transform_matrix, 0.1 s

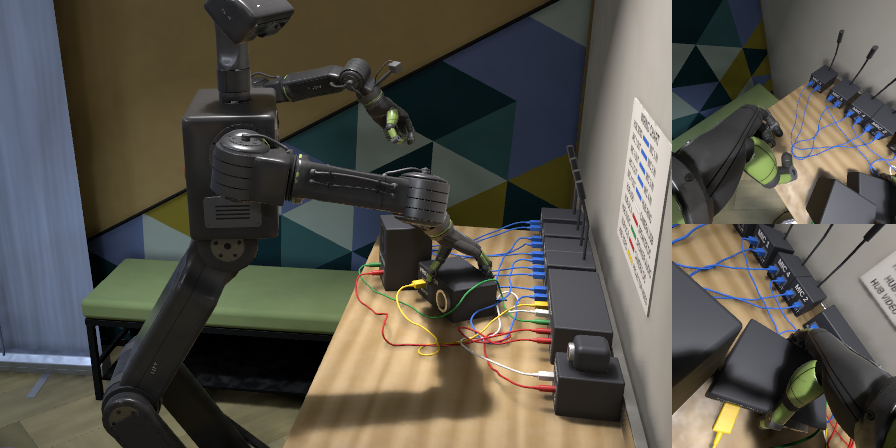R 499 84 61, -1 0 -100, 98 19 -1, 96, tips 16 -22 117, 21 110 121, 4 103 125, -12 104 121, -27 107 101. L 419 390 294, 29 -47 -84, -60 -77 22, 16, tips 17 -25 106, 17 -70 108, 6 -44 74, -10 -40 66, -22 -39 60. Base. Camera 120 -1507 794, 6 94 -35, 100 -6 0
right matrix: -0.189 0.982 -0.008 0.499 0.982 0.189 -0.004 0.084 -0.002 -0.009 -1.000 0.061; gripper: 0.096; thumb: 0.016 -0.022 0.117; index: 0.021 0.110 0.121; middle: 0.004 0.103 0.125; ring: -0.012 0.104 0.121; little: -0.027 0.107 0.101
left matrix: 0.748 -0.599 0.287 0.419 -0.437 -0.769 -0.467 0.390 0.500 0.224 -0.836 0.294; gripper: 0.016; thumb: 0.017 -0.025 0.106; index: 0.017 -0.070 0.108; middle: 0.006 -0.044 0.074; ring: -0.010 -0.040 0.066; little: -0.022 -0.039 0.060
base: 0.000 0.000 0.000

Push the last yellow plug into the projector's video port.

right matrix: -0.051 0.999 -0.009 0.514 0.999 0.051 -0.004 0.084 -0.003 -0.009 -1.000 0.063; thumb: 0.016 -0.019 0.119; index: 0.021 0.109 0.121; middle: 0.004 0.101 0.126; ring: -0.012 0.102 0.122; little: -0.027 0.104 0.103
left matrix: 0.748 -0.599 0.285 0.420 -0.437 -0.769 -0.467 0.390 0.499 0.225 -0.837 0.294; gripper: 0.017; thumb: 0.017 -0.025 0.107; little: -0.021 -0.039 0.059
